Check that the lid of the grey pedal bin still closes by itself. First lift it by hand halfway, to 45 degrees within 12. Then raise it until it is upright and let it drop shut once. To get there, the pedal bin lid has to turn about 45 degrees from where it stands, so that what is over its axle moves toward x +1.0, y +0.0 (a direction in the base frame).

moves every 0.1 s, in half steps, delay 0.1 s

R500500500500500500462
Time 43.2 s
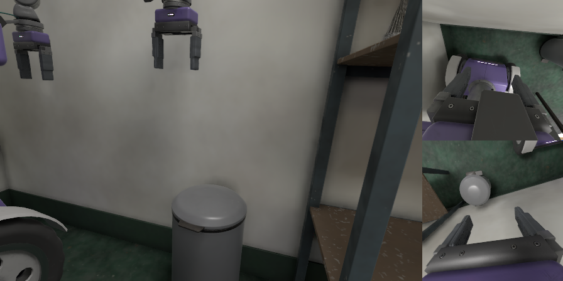C515 R475495394500600500408500538094e430382369 L363507425500600500592500462094e341378412

R499504496501498498500
R499510491501496496500
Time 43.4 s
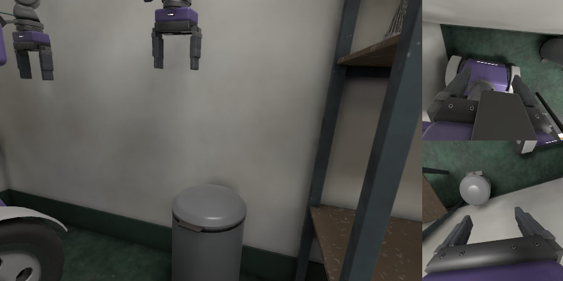C515 R475495394500600500407500538094e430382369 L363507425500600500592500462094e341378412

R500522481501494490500
R500534468501488484500
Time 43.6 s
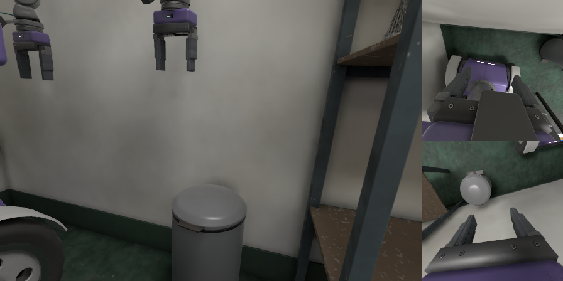C515 R475497393502600501407502536068e430382368 L363507425500600500592500462094e341378412

R497546457500484479500
R497556451502482475500
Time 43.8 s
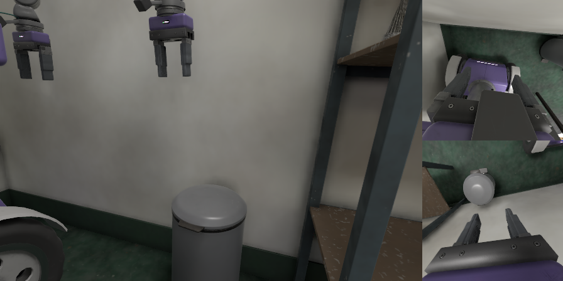C515 R475501389509600501405508531056e431382368 L363507425500600500592500462094e341378412

R498562449505478472500
R498562449503478472500
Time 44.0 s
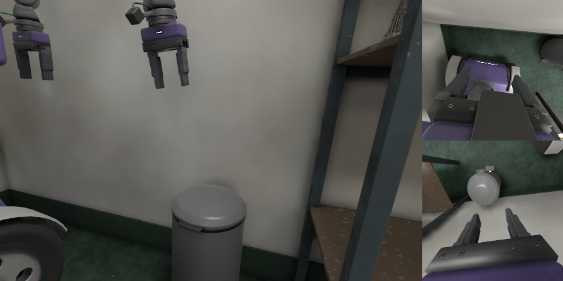C515 R475508383519598503405517524056e431383368 L363507425500600500592500462094e341378412

R498560449503478472500
R499560451503478472500
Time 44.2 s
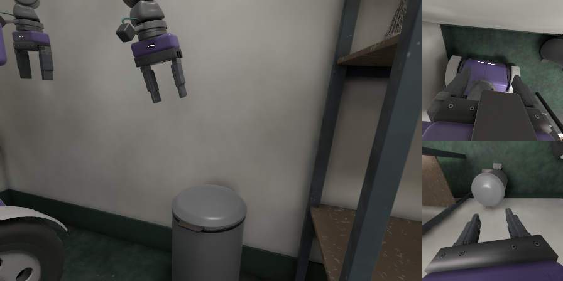C515 R474515377529596507405527516056e433387370 L363507425500600500592500462094e341378412

R500560449503480472500
R501560452504480470500
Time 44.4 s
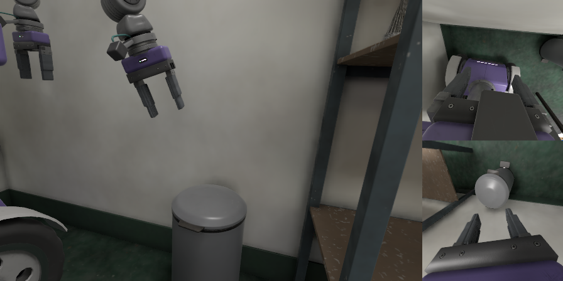C515 R474522372538592510408537509056e437393374 L363507425500600500592500462094e341378412

R500560454505478470500
R500562454505478472500
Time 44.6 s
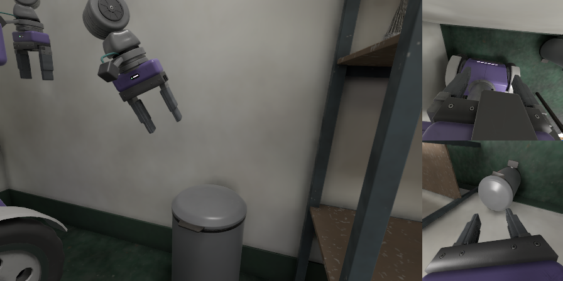C515 R474529366547587515412547502056e441402377 L363507425500600500592500462094e341378412

R500562454503478472500
R500562456504478470500
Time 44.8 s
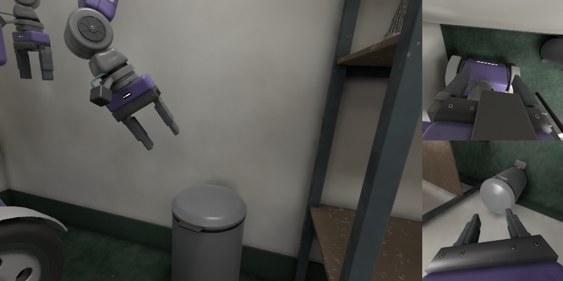C515 R474536361554582521417556496056e446414376 L363507425500600500592500462094e341378412

R499564458504480470500
R500566460503480472500
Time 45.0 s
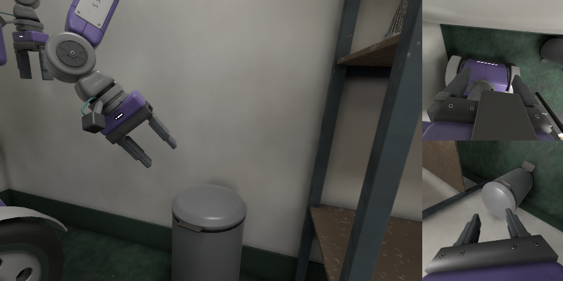C515 R474543356561575526425565490056e449428373 L363507425500600500592500462094e341378412

R502566463503478472500
R503566465503478472500
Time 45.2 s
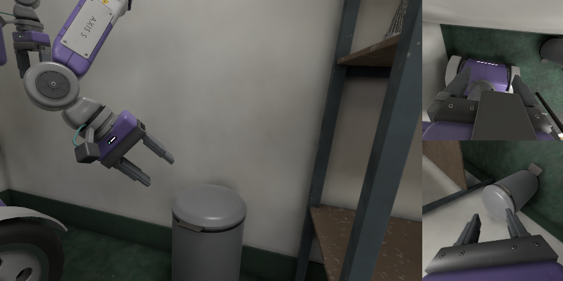C515 R474550352566568532433573485056e450442369 L363507425500600500592500462094e341378412

R504568470505480472500
R506570475505480472500
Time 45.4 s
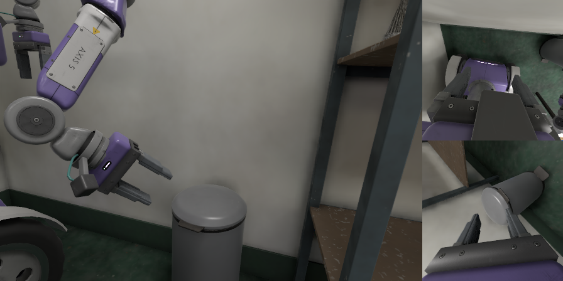C515 R475558348570560539443580481056e449456363 L363507425500600500592500462094e341378412

R507568484502480473500
R510560495501482477500
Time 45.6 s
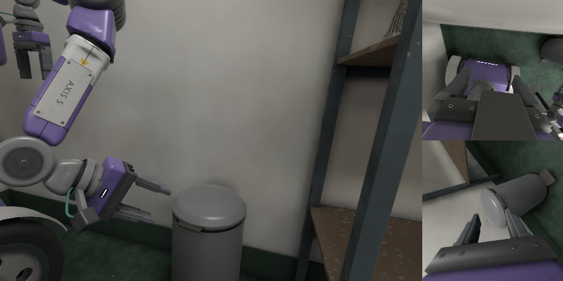C515 R475565345573551546453586478056e446468356 L363507425500600500592500462094e341378412

R510544501501488484500
R509526505501492490500
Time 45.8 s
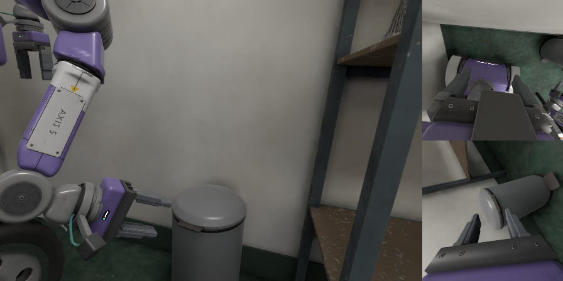C515 R476572345573545551462589476056e441478352 L363507425500600500592500462094e341378412

R507514504
hold
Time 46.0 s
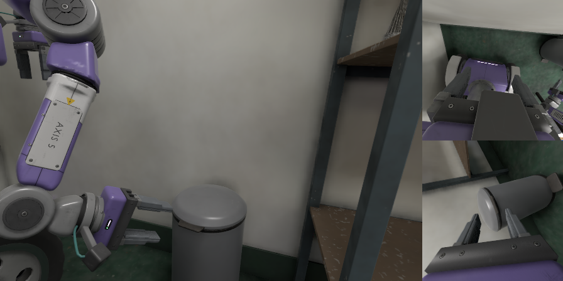C515 R477574346574542553466591475056e438482349 L363507425500600500592500462094e341378412

hold
hold
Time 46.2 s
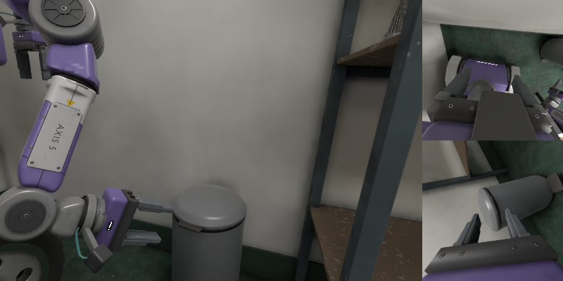C515 R477574346574543553465591475056e438483349 L363507425500600500592500462094e341378412

hold
R506504506
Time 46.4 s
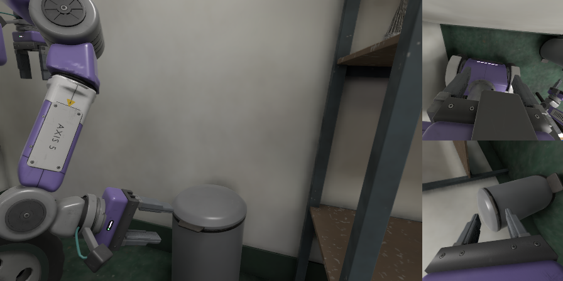C515 R478574346574543553465590475056e438483349 L363507425500600500592500462094e341378412

R517510514501500498500
R530516524
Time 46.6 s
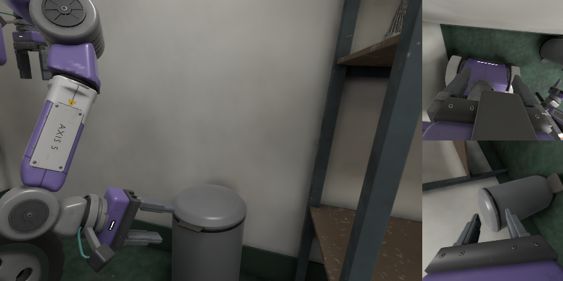C515 R479575347574543553465590475056e438483349 L363507425500600500592500462094e341378412

R540520532
R541520536
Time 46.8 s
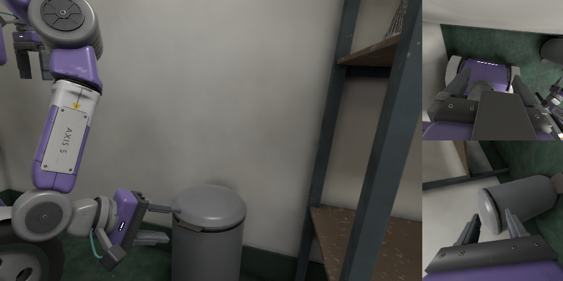C515 R482577350574542553466591476056e437484350 L363507425500600500592500462094e341378412

R536518533
R529508526
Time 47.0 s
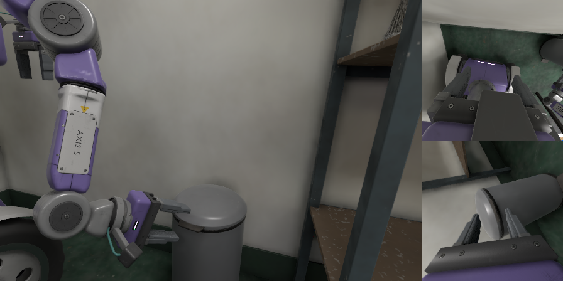C515 R487579354574542553466591476056e436485351 L363507425500600500592500462094e341378412

R519496519
R510484509498498499500
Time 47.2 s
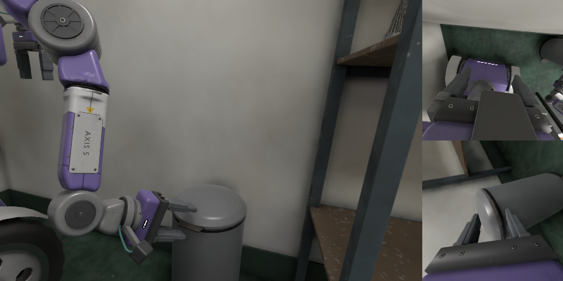C515 R490580357574542553466591476056e435486351 L363507425500600500592500462094e341378412

R503476503494496500500
R502466507492494499500
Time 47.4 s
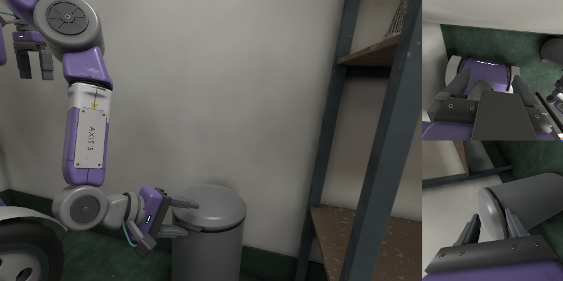C515 R490578357573542553466591474056e436484353 L363507425500600500592500462094e341378412

R505460512489490501500
R509460524485488501500
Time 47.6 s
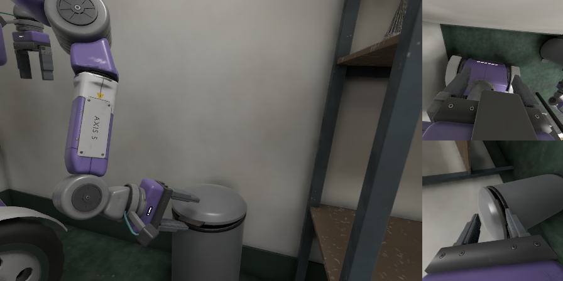C515 R490574358572545553467589470056e439480355 L363507425500600500592500462094e341378412

R514456534482486505500
R517446539481482506500
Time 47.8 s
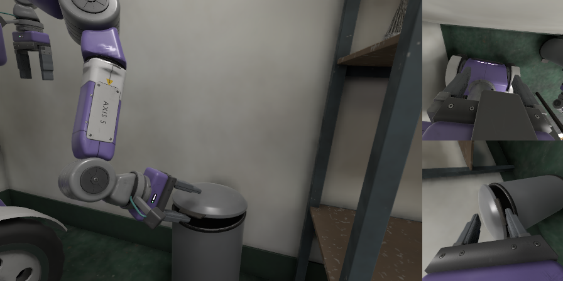C515 R491570361569549554467587463056e442475359 L363507425500600500592500462094e341378412

R515436538479480508500
R516430541480478508500
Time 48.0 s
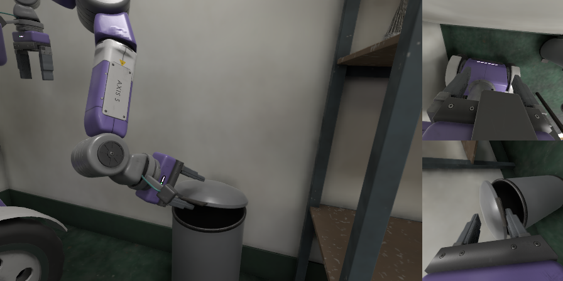C515 R493563364563555554468582454056e445468366 L363507425500600500592500462094e341378412

R519426546482476509500e511414550
R522434549486478510500e505420542
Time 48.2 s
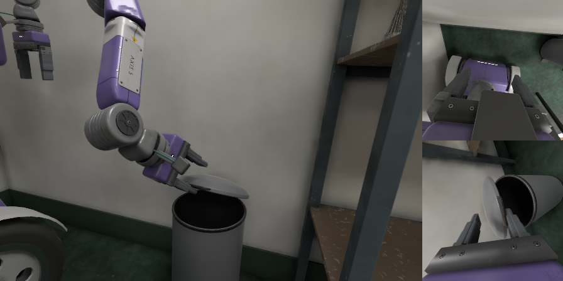C515 R494556369557562555469577445056e446458372 L363507425500600500592500462094e341378412

R521446545491482510500
R516462535493488508500
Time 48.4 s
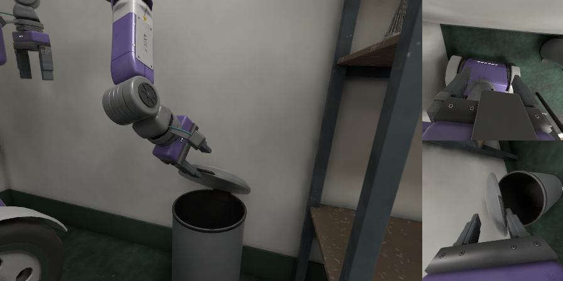C515 R496549374550567555470573439056e447449377 L363507425500600500592500462094e341378412

R510478520494494504500
R505490510497496501500
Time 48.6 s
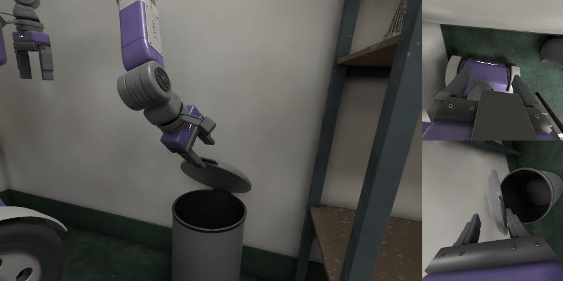C515 R497545377546569556471571436056e447444380 L363507425500600500592500462094e341378412

hold
hold
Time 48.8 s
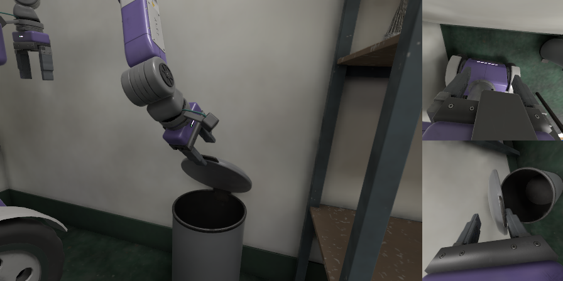C515 R498545378545570555471570435056e446443381 L363507425500600500592500462094e341378412

hold
hold
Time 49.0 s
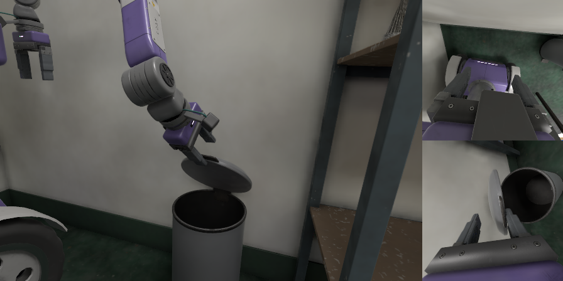C515 R498545378545570556471570435056e446443381 L363507425500600500592500462094e341378412

hold
hold
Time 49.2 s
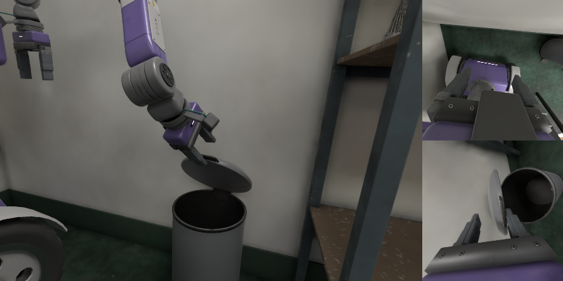C515 R498545378545570556471570435056e446443381 L363507425500600500592500462094e341378412

hold
hold
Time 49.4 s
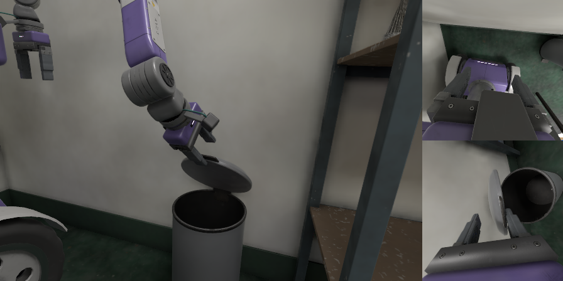C515 R498545378545570556471570435056e446443381 L363507425500600500592500462094e341378412

hold
hold
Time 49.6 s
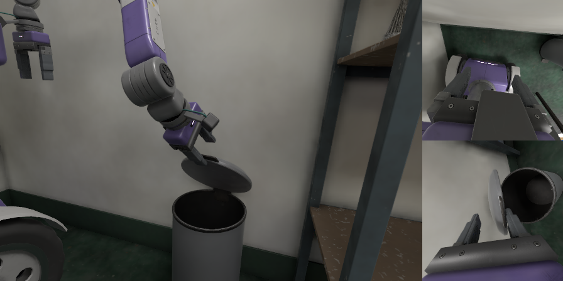C515 R498545378545570556471570435056e446443381 L363507425500600500592500462094e341378412

hold
hold
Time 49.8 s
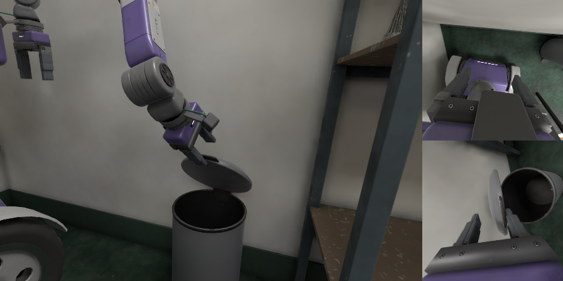C515 R498545378545570556471570435056e446443381 L363507425500600500592500462094e341378412

hold
R502494507499498502467
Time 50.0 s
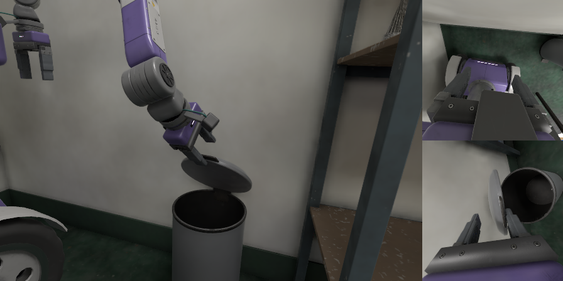C515 R498545378545570556471570435056e446443381 L363507425500600500592500462094e341378412

R506486515498496506500
R513478525494492511500
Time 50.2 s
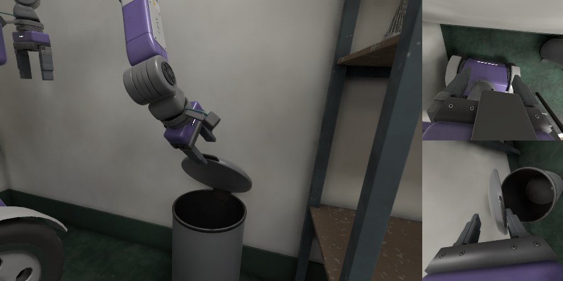C515 R498544378543571556471570434056e446442381 L363507425500600500592500462094e341378412

R518474535493488516500
R527472547493488521500
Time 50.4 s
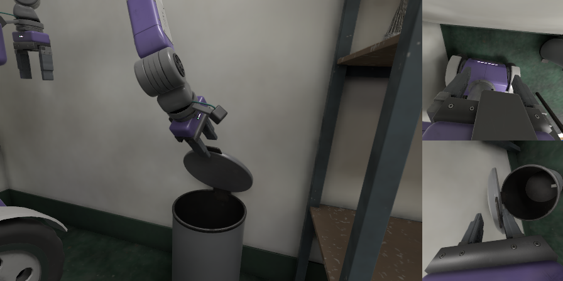C515 R500541382538574556470567432036e446440382 L363507425500600500592500462094e341378412

R533474553492488525500
R535476560491490527500
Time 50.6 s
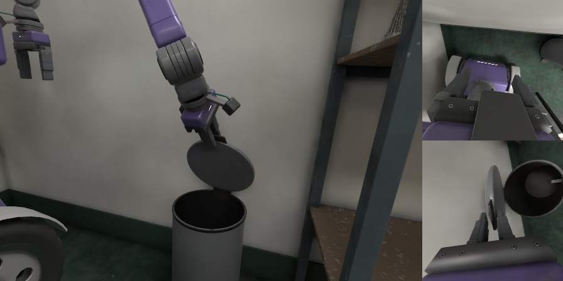C515 R503538387528578555468562428023e446437384 L363507425500600500592500462094e341378412

R536480562491494527500
R532484557494498523500
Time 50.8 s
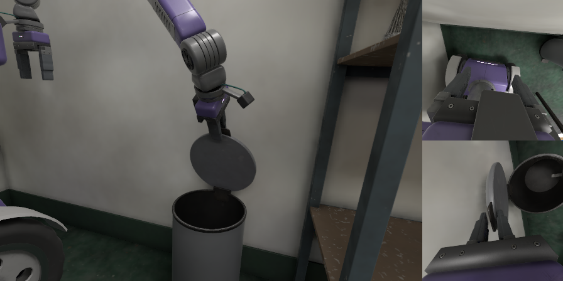C515 R507536394518583553465556425023e445436384 L363507425500600500592500462094e341378412

R527490547496502520500
R518494535496502513500
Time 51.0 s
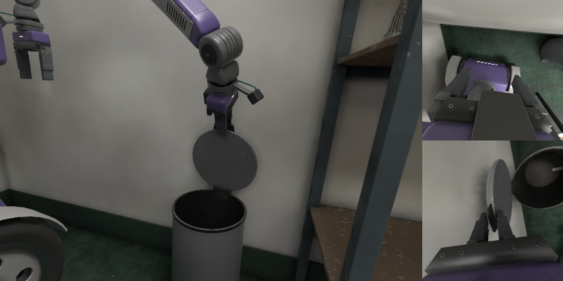C515 R510534400511585551461551424023e445439384 L363507425500600500592500462094e341378412

R511498525498502508500
R508498515
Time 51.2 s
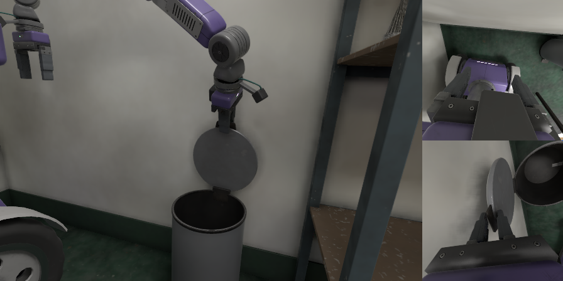C515 R511534403507587549458547423024e445442383 L363507425500600500592500462094e341378412

hold
hold
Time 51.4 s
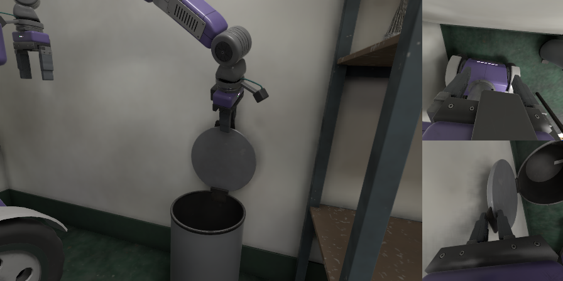C515 R512533404506587549457547423023e445443383 L363507425500600500592500462094e341378412

hold
hold
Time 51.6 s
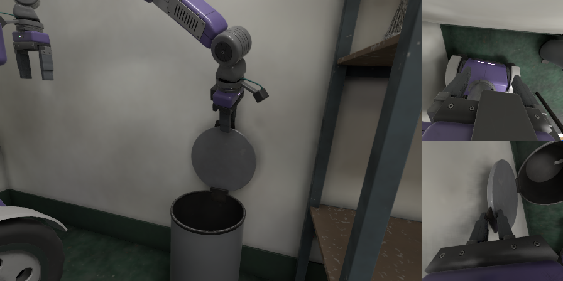C515 R512533404506587549457547423023e445443383 L363507425500600500592500462094e341378412

hold
hold
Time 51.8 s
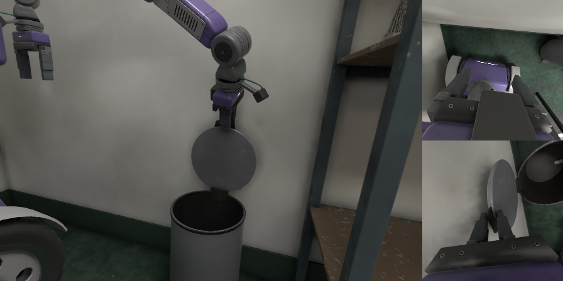C515 R512533404506587549457547423023e445443383 L363507425500600500592500462094e341378412

hold
hold
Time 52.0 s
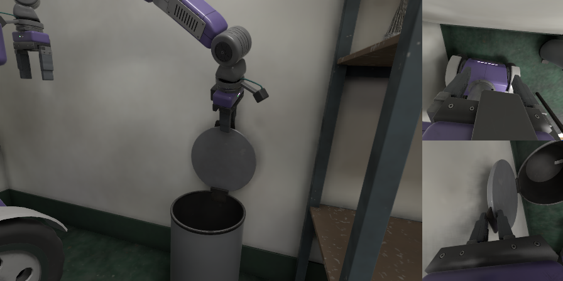C515 R512533404506587549457547423023e445443383 L363507425500600500592500462094e341378412

R498502493
R494502481
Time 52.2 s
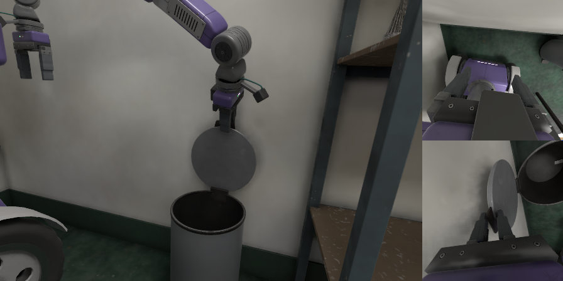C515 R512533404506587550457547423023e445443383 L363507425500600500592500462094e341378412

R483506463
R473512447
